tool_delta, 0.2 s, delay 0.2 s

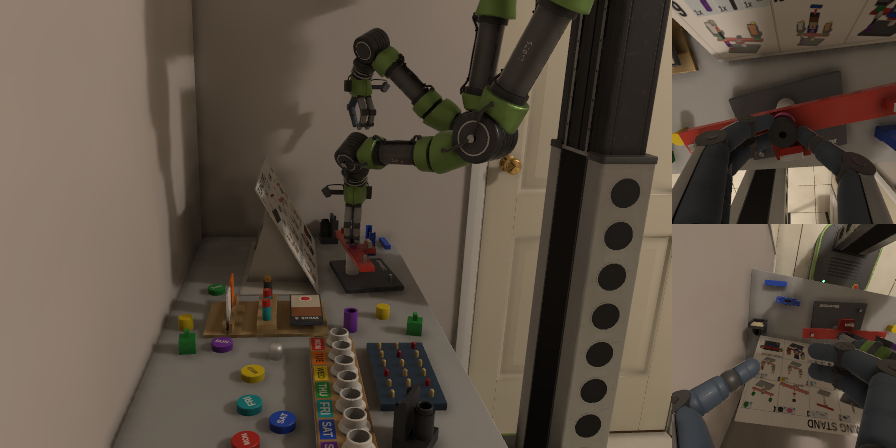R 70 212 1695, 1 100 0, 34 0 -94, 46, tips 0 -32 130, 12 31 131, -12 31 131. L 55 461 1466, -1 100 -5, 13 5 99, 22, tips 0 21 145, 12 -19 146, -12 -18 146. Base. Camera 578, 1 28 96, 100 -2 0

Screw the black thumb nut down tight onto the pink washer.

R500500500500500500501t500500500i500500500m500500500 L498500498501507620485t500485495i500513495m500510497 B500500500
